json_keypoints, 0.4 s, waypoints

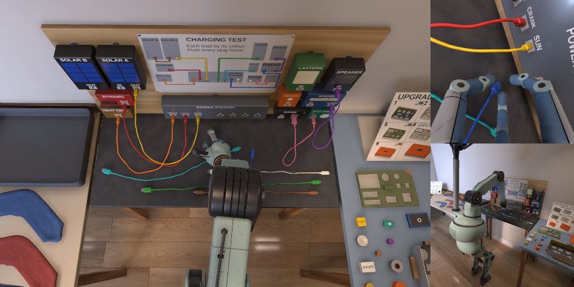R 597 76 808, 75 31 -59, 60 -70 40, 31, tips 0 -24 146, 21 12 146, -20 12 147. Base. Camera 178 31 1877, 35 2 -94, 9 -100 1
{"arm": {"points": [507.3, 38.8, 878.1, 581.8, 93.5, 797.3, 612.4, 57.7, 817.7], "thumb": [0.0, -23.8, 146.5], "index": [20.5, 11.9, 146.4], "middle": [-20.2, 12.0, 146.5]}, "base": [0.0, 0.0, 0.000]}

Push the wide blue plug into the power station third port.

{"arm": {"points": [518.5, 23.2, 857.6, 591.4, 80.1, 776.9, 623.2, 44.9, 797.3], "thumb": [0.0, -24.3, 146.4], "index": [20.4, 11.7, 146.1], "middle": [-20.6, 12.3, 146.6]}, "base": [-0.1, 0.0, 0.000]}
